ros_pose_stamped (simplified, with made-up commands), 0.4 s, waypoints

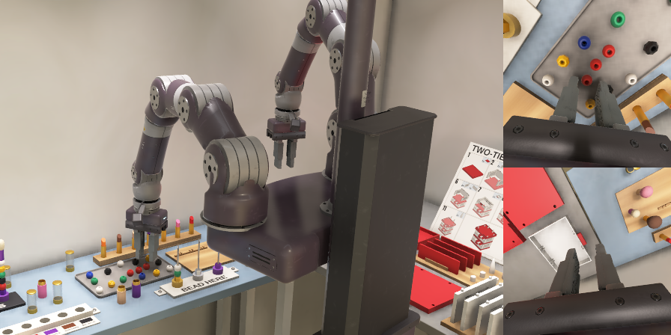R 386 -337 241, -1 0 -100, 41 91 0, 26. L 494 54 47, 0 0 -100, 90 44 0, 27. Base. Camera -883 1168 902, 64 -69 -33, -72 -69 5
right_pose: {position: {x: 0.3858, y: -0.3373, z: 0.2405}, orientation: {x: -0.210, y: -0.978, z: -0.001, w: 0.003}}
right_gripper: {position: 0.0257}
left_pose: {position: {x: 0.4936, y: 0.0536, z: 0.0472}, orientation: {x: -0.531, y: -0.847, z: -0.001, w: 0.001}}
left_gripper: {position: 0.0266}
base: {forward: 0.0000, left: 0.0000, turn_left: 0.000}

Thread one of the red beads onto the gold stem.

right_pose: {position: {x: 0.3859, y: -0.3373, z: 0.2405}, orientation: {x: -0.210, y: -0.978, z: -0.001, w: 0.003}}
left_pose: {position: {x: 0.4938, y: 0.0524, z: 0.0195}, orientation: {x: -0.531, y: -0.847, z: 0.003, w: 0.002}}
